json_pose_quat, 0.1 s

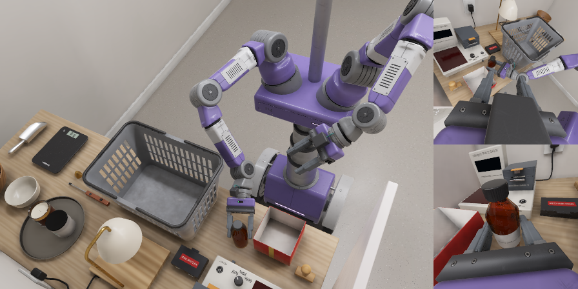R 653 2 965, 88 37 -31, 39 -92 0, 59. L 480 119 1257, 52 -64 -57, -71 -69 13, 52. Camera 1011 287 2113, -46 -38 -80, -49 86 -13
{"right": {"position": [0.653, 0.002, 0.965], "rotation": [0.116, -0.793, -0.161, -0.576], "gripper": 0.059}, "left": {"position": [0.480, 0.119, 1.257], "rotation": [0.231, 0.827, -0.318, 0.401], "gripper": 0.052}}

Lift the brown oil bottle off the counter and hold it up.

{"right": {"rotation": [0.116, -0.793, -0.159, -0.576], "gripper": 0.017}}
